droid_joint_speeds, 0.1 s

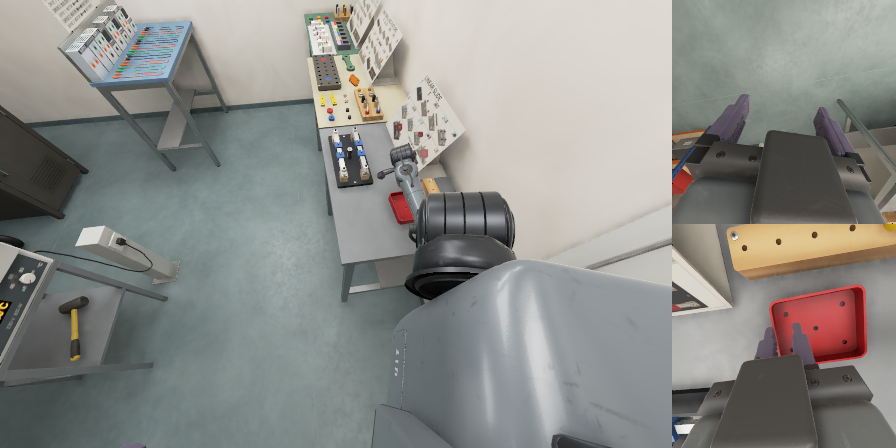R joints -19 14 70 92 5 -98 83, 11 -723 921, -34 -15 -93, -40 92 0, 25. L joints 29 -2 14 76 -33 -106 20, 579 275 971, 0 0 -100, 0 -100 0, 94. Torso joints 558. Base. Head -77 60. Camera 175 -65 1674, 11 -49 -87, -98 -22 0

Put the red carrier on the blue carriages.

[-0.01, 0.13, -0.19, -0.18, 0.06, 0.08, 0.14, 0.74, 0.00, 0.00, 0.00, 0.00, 0.00, 0.00, 0.00, 0.00, 0.000, 0.000, 0.000, 0.00, 0.00, 0.00]
